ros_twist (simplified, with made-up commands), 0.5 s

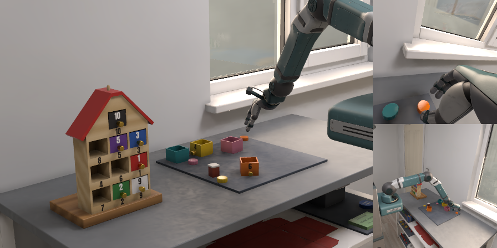R 767 -157 69, 36 26 -89, 73 -67 10, 38, tips 15 20 124, 21 73 125, 4 73 125. Base. Camera -755 1270 638, 77 -58 -26, -61 -79 -3

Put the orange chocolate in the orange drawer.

twist: {linear: {x: 0.048, y: 0.008, z: -0.065}, angular: {x: 0.00, y: 0.00, z: 0.02}}
gripper: {position: 0.038}
thumb: {thumb_x: 0.000, thumb_y: 0.000, thumb_z: 0.000}
index: {index_x: 0.000, index_y: 0.000, index_z: 0.000}
middle: {middle_x: 0.000, middle_y: 0.000, middle_z: 0.000}
cmd_vel: {linear: {x: 0.000, y: 0.000}, angular: {z: 0.000}}
